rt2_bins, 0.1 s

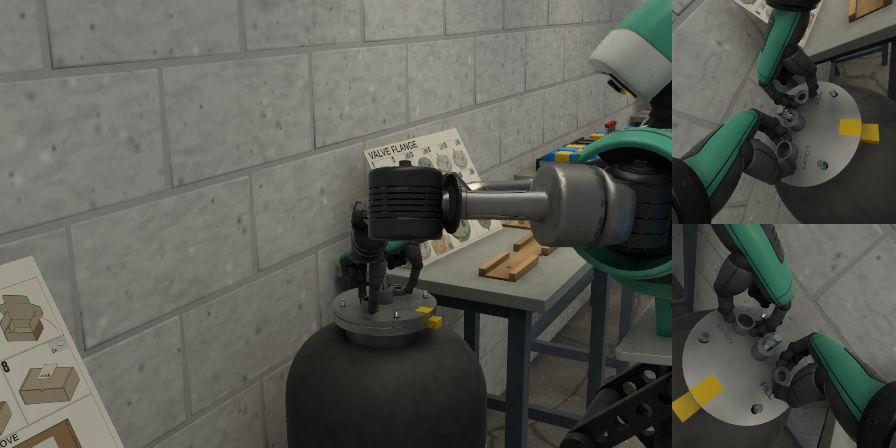R 536 -49 41, 4 0 -100, 92 38 3, 26, tips 14 26 125, 23 66 126, 4 68 126, -10 43 56, -22 42 51. L 536 57 43, 4 -1 -100, -65 76 -3, 27, tips 14 -26 124, 24 -68 126, 5 -67 126, -10 -43 56, -22 -42 51. Base. Camera -185 1253 567, 53 -81 -26, -84 -55 -3

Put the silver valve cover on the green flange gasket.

0 128 128 128 128 128 128 177 128 128 128 129 129 128 128 130 128 128 128 128 128 128 128 128 128 128 128 128 128 175 128 129 128 128 128 128 128 128 128 128 128 128 128 128 128 128 128 128
